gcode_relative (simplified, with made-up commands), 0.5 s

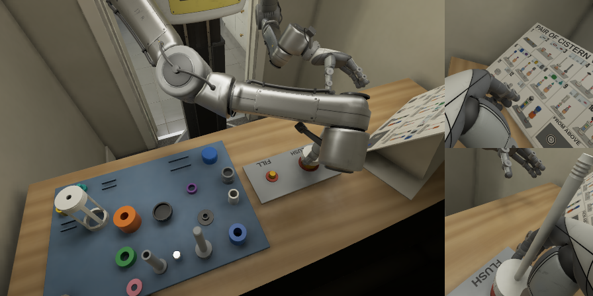R 555 165 61, -29 -12 -95, -37 93 0, 50, tips 13 16 134, 26 82 135, 7 82 135, -11 47 60. L 399 362 133, 89 -6 -46, -7 -100 0, 104, tips 9 10 133, 25 -112 135, 6 -113 135, -11 -113 131. Base. Camera 845 -191 600, -59 18 -79, 33 94 -3

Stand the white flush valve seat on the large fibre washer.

T1 G91 G1 X-0.2 Y-0.5 Z-13.3 A0.6 B-1.2 C0.0 S35.5
